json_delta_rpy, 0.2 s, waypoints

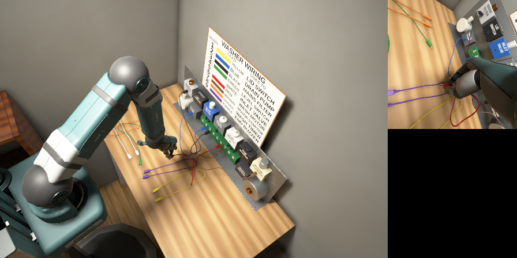R 498 49 104, -8 -21 -97, 92 36 -15, 0, tips 15 35 124, 17 56 126, 7 44 63. Base. Camera 110 -425 1134, 44 40 -80, 73 -68 7

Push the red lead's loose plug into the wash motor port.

{"arm": {"position": {"x": -49.5, "y": -127.3, "z": -10.4}, "rotation": {"roll": -12.7, "pitch": 21.1, "yaw": 35.7}, "grip": 0.01, "thumb": {"thumb_x": 2.5, "thumb_y": 16.6, "thumb_z": -5.7}, "index": {"index_x": 2.0, "index_y": -16.3, "index_z": -6.6}, "middle": {"middle_x": 0.0, "middle_y": 0.0, "middle_z": -0.1}}, "base": {"forward": 0.2, "left": 0.0, "turn_left": 0.0}}
